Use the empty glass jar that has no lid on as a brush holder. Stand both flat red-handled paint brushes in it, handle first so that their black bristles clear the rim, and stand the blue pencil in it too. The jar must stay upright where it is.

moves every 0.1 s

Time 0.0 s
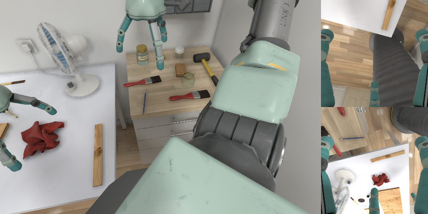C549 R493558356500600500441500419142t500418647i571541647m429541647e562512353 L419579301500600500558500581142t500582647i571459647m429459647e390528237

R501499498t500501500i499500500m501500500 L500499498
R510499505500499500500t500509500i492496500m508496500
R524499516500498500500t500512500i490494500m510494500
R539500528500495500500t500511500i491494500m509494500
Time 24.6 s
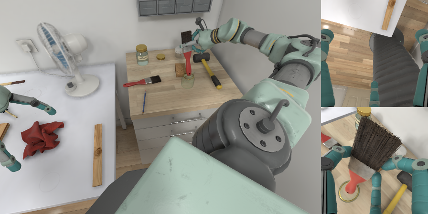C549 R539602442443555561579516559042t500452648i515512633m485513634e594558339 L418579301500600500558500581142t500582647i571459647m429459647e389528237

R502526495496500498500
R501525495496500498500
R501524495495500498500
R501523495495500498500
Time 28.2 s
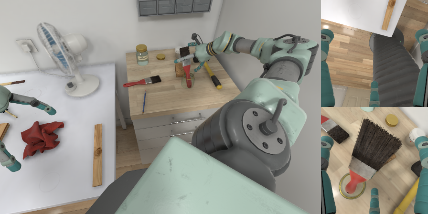C549 R540620440446565554580519557142t500420647i569540647m431540647e590559343 L418579301500600500558500581142t500582647i571459647m429459647e389528237

R520456469496500498500t500511499i491495499m509494499e527489474
R517443464491499495500t500508499i491495499m509495499e523479478
R504436465484497492500t500506500i491495500m510494500e509471493
R487436469479497489500t500505500i490494500m511494500
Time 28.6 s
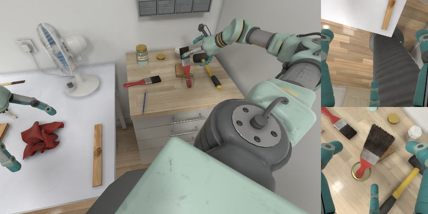C549 R545605430448571548580520556114t500434647i556532647m444532646e598554335 L418579301500600500558500581142t500582647i571459647m429459647e389528237

R464443477475498487500t500505500i490494500m511494500
R447454484473502487500t500507500i490494500m510494500
R436470491472513489500t500508500i490494500m510494500
R432485496472524491500t500509500i490494498m510494497
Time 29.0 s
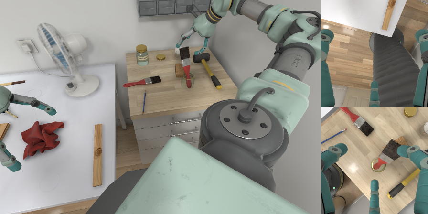C549 R535591424457586529582524552093t500440647i545526647m456526647e588547346 L418579301500600500558500581142t500582647i571459647m429459647e389528237

R433499500473534493500t500509500i490494494m510494493
R436510502474539496500t500509500i490494490m511493488
R440521503476542499500t500509499i489494488m510494489
R443530504479543501500t500512493i490495492m510494493
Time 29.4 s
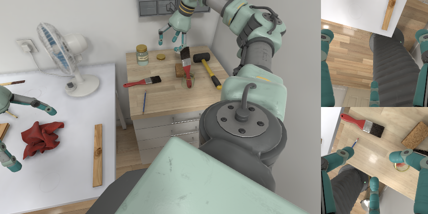C549 R512593425471595512596529506060t500453646i530517637m472516635e568550359 L418579301500600500558500581142t500582647i571459647m429459647e389528237

R448540504485545502500t500512490i491495496m509495498
R453547503492546502500t500512488i492495499m511494499
R460554503497548501500t500511492i490494499m505497499
R465557502500549501500t500508496i495497500m505497500
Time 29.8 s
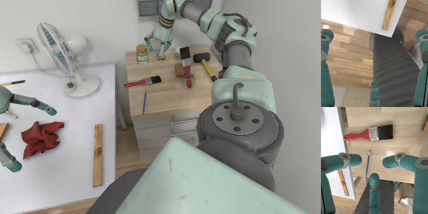C549 R497607427475596513586528457032t500470634i519511633m482510633e556556364 L419579301500600500558500581142t500582647i571459647m429459647e390528237

R472561501501549501500t500506499i496498500
R476564500501549501500t500505500i498499500
R482567500501547501500t500504500
R486567500501544501500t500507500
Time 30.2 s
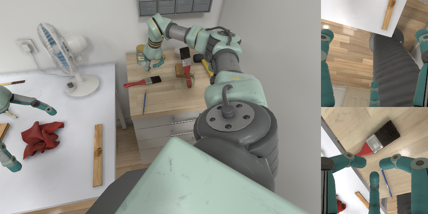C549 R489627428485596524552528419023t500477633i515509633m485509633e549565365 L419579301500600500558500581142t500582647i571459647m429459647e389528237

R491563500501533501500
R495555499501521500500t500501499i498499499m502499498
R499538498500510500500t500504497i493496495m508496495
Rt500501500i498499499m503499499
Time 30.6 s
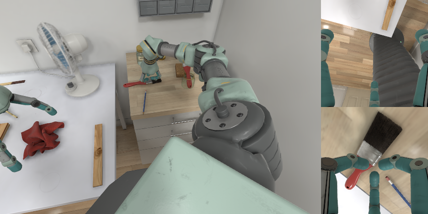C549 R487646429492596528527529408016t500482631i513507631m487507631e542574364 L419579301500600500558500581142t500582647i571459647m429459647e390528237

Rt500505498i495497497m505497497
Rt500500502i504502503m496502503
hold
hold
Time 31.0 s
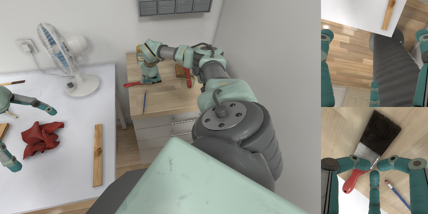C549 R487648429493596528526528408014t500484632i513507632m487507632e541575364 L419579301500600500558500581142t500582647i571459647m429459647e390528237

Rt500488506m498501501
Rt500471511
R500498498t500468510
Rt500468506
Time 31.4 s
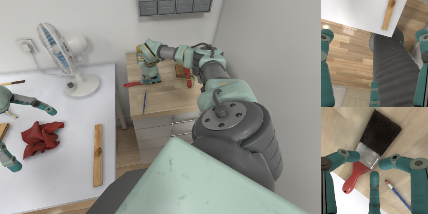C549 R487648429493596527526528408034t500458643i515508633m486508633e541575364 L419579301500600500558500581142t500582647i571459647m429459647e390528237

Rt500474503
Rt500481502
Rt500489501
hold
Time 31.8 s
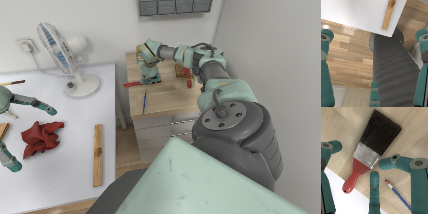C549 R487648429493596527526528408052t500431646i515508633m486508633e541575364 L419579301500600500558500581142t500582647i571459647m429459647e390528237

Rt500498500
hold
Rt500498500
Rt500497500
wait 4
R501498499
hold
hold
hold
R500507498
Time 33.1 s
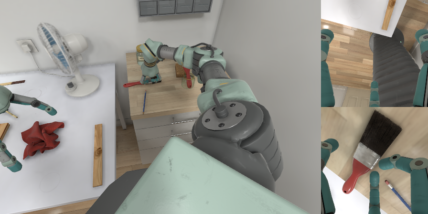C549 R487648429493596527526528408056t500426647i515508633m486508633e541575364 L419579301500600500558500581142t500582647i571459647m429459647e390528237

R500515498
R500521498
R500519499
R501513499
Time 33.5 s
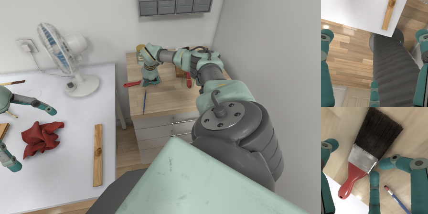C549 R487654429493596527526528408056t500426647i515508633m486508633e539578363 L419579301500600500558500581142t500582647i571459647m429459647e390528237

hold
hold
hold
hold
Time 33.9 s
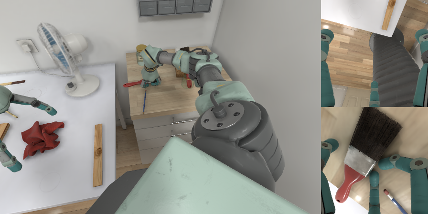C549 R487655429492596527526528408055t500426647i515508632m486508632e538579363 L419579301500600500558500581142t500582647i571459647m429459647e390528237

hold
Rt500510501
Rt500526504
Rt500525503
Rt500519501
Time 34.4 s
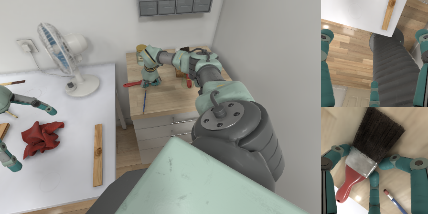C549 R487655429492596527526528408041t500447650i514508632m486508632e538579363 L419579301500600500558500581142t500582647i571459647m429459647e390528237

Rt500516499
Rt500518499
hold
Rt500515499m499498500
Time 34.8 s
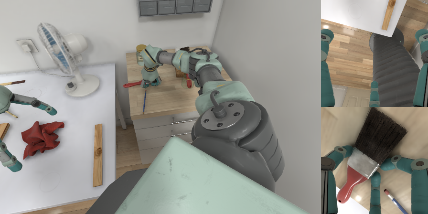C549 R487655430492596528526529408040t500451651i514511633m486511633e538579363 L419579301500600500558500581142t500582647i571459647m429459647e390528237

R501500497
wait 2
R501485497
R502471496
R503457497
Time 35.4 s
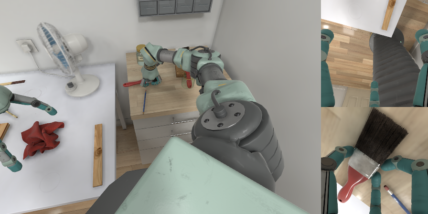C549 R487651429493596527526528408041t500452651i514512633m486512633e540577363 L419579301500600500558500581142t500582647i571459647m429459647e390528237

R503453497
R503464497
R502478497
hold
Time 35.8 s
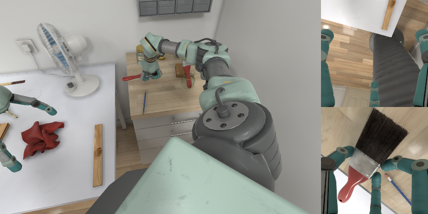C549 R488641429493596528526529408040t500453651i514512633m486512633e543572365 L419579301500600500558500581142t500582647i571459647m429459647e390528237

hold
hold
hold
R501481498
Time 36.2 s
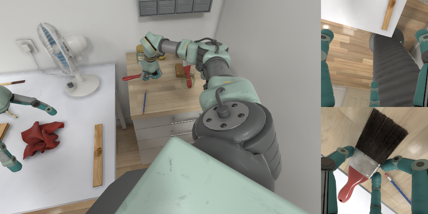C549 R488641428493596527526528408041t500453651i514512633m486512633e544571364 L419579301500600500558500581142t500582647i571459647m429459647e390528237

R501463498
R503444498501494500500
R505435497500487500500
R508434497500475500500
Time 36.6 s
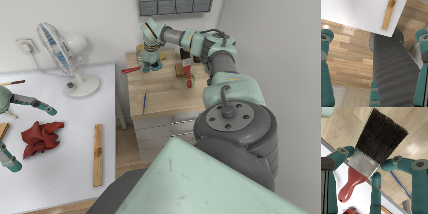C549 R489625428491596527533529410041t500453651i514513633m486512633e547565365 L419579301500600500558500581142t500582647i571459647m429459647e390528237

R509437497500465500500
R511441497500457500500
R514443497500454500500
R516445497503453498500
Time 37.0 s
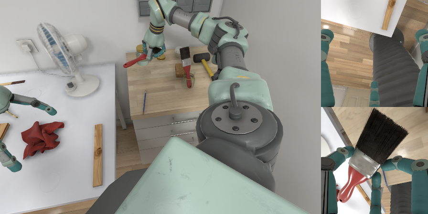C549 R492607428480596520568528433041t500453651i514513633m486512633e552557365 L419579301500600500558500581142t500582647i571459647m429459647e390528237

R517446496507453495500
R520449495512455493500
R522451494517457492500
R526454494521458493500
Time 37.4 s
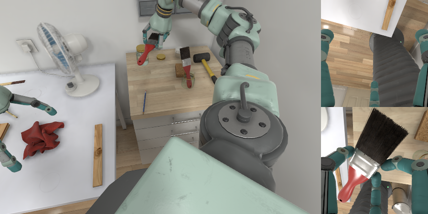C549 R498591427477595522593528477041t500453651i514513633m486512633e558551363 L419579301500600500558500581142t500582647i571459647m429459647e390528237

R530456494523459495500
R534460494524459497500
R538463494524459500500
R543469495524459503500
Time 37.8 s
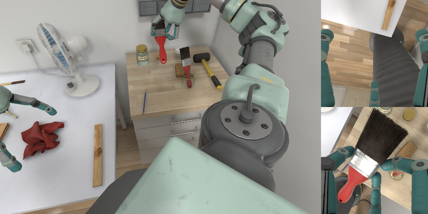C549 R508579426467588534593525526041t500453651i514513633m486512633e571548357 L419579301500600500558500581142t500582647i571459647m429459647e389528237

R548474496524461506500e554496466
R556483498526469510500e559500457
R564493500528479513500e561508450
R566509505530490516500
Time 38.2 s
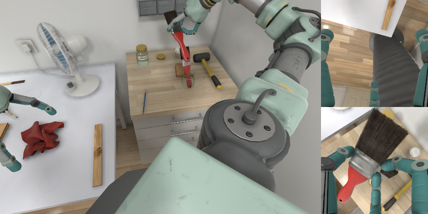C549 R525574426447573543577520561041t500453651i514513633m485512633e590547344 L418579301500600500558500581142t500582647i571459647m429459647e389528237

R562525510530498517500
R550541518529502518500
R536551525527504517500
R519553530521504513500
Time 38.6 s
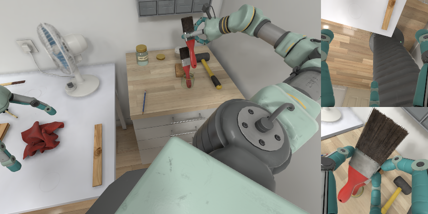C549 R539585433436545562574514566041t500453651i514513633m485512633e601558330 L418579301500600500558500581142t500582647i571459647m429459647e389528237

R506549529514504508500
R499533520
R497517510
hold
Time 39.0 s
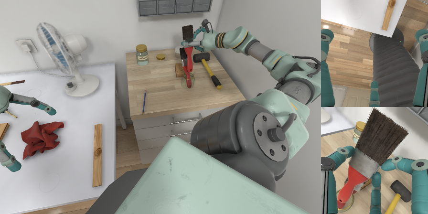C549 R540596439436536568575511565041t500453651i514513633m485512633e598570331 L418579301500600500558500581142t500582647i571459647m429459647e389528236

hold
hold
hold
R501506497501499501500
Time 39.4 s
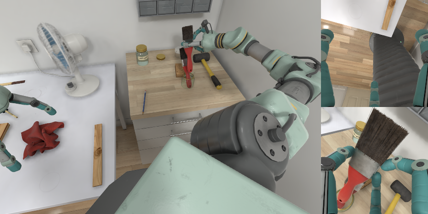C549 R540596440436536568575511565041t500453651i514513633m485512633e598570332 L418579301500600500558500581142t500582647i571459647m429459647e389528237

R502513496502498501500
R503519495
R502520495502499501500
R502521494
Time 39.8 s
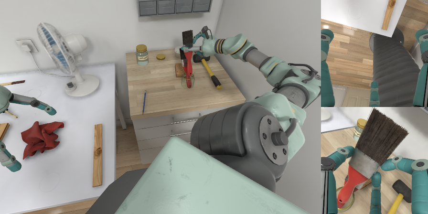C549 R541602439435535567574511566041t500453651i514513633m485512633e597575331 L418579301500600500558500581142t500582647i571459647m429459647e389528237

R502521493
R503521492
R503520491
R503520491
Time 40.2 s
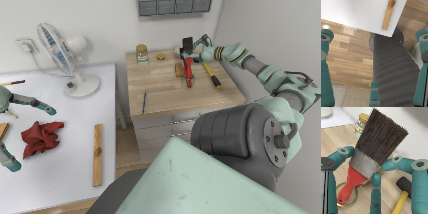C549 R542609437435534568574510566041t500453651i514513633m485512633e597580329 L418579301500600500558500581142t500582647i571459647m429459647e389528237

R503520492
R503520492501500500500
R503520493
R502517493502500501500
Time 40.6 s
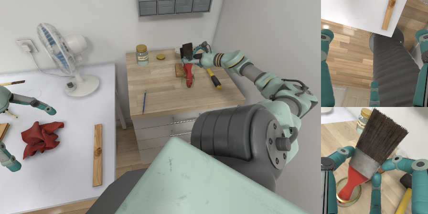C549 R542616435435533568574510567041t500453651i515513633m486513633e596585327 L418579301500600500558500581142t500582647i571459647m429459647e389528237

R502515494e492522495
R502511495e493518496
R501504497501500500500e494512499
Re497504501
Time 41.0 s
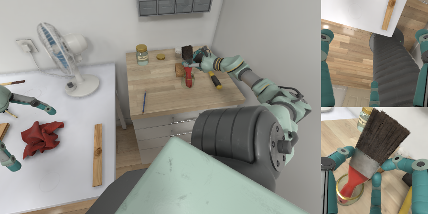C549 R543619434434532568574510567041t500453651i515513633m486513633e594590325 L418579301500600500558500581142t500582647i571459647m429459647e389528237

hold
hold
hold
Rt500509499i500497500m500497500
Rt500503500i500499500m500499500
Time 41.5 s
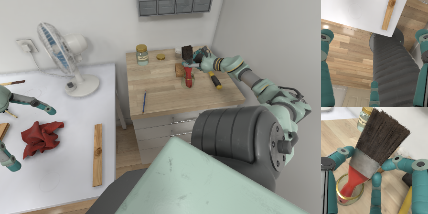C549 R543619434434532568574509567041t500453651i515513633m486513633e594590325 L418579301500600500558500581142t500582647i571459647m429459647e389528237

Rt500499500i501500500m499500500
Rt500498501i502501500m498501500
Rt500498501i504502500m496502500
Rt500497501i505502500m495502500
